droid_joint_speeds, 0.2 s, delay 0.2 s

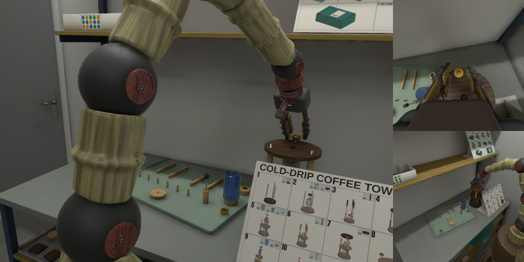R joints 33 12 12 97 14 24 -21, 642 -370 1119, 54 -24 -81, -41 -91 0, 40. Torso joints 184. Base. Camera -361 -225 1397, 94 17 -28, 19 -98 2

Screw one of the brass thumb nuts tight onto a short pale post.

[0.27, 0.20, 0.07, -0.40, 0.63, 0.85, -1.69, 0.70, 0.000, 0.000, 0.000, 0.00]
